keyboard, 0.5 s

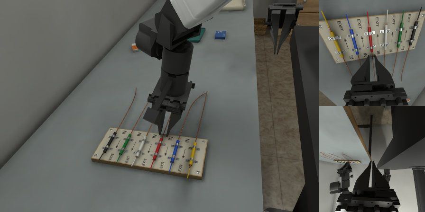R 299 334 642, -29 67 -69, 91 -3 -41, 4. L -27 387 403, -16 98 8, -95 -18 26, 14. Camera 1214, -6 61 79, 100 10 0

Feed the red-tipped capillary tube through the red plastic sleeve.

L> d4 r26 s12 x1
